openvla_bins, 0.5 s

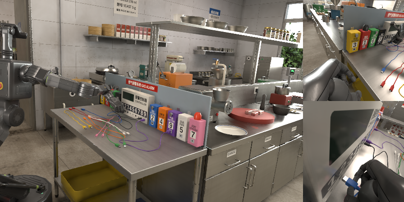R -236 94 1817, 20 88 44, 72 17 -67, 4, tips 22 33 107, 18 58 109, 7 45 62, -10 43 55, -22 42 50. L -745 -101 2088, 22 87 -44, -91 3 -41, 13, tips 15 -27 124, 15 -66 125, 6 -44 74, -10 -41 66, -21 -39 59. Base. Camera 526, 6 -98 -21

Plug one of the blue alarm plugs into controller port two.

134 127 134 128 127 127 0 126 128 129 128 128 128 128 128 128 128 128 128 128 128 128 128 128 128 128 128 128 35 128 128 128 128 128 128 128 128 128 128 128 128 128 128 128 128 128 128
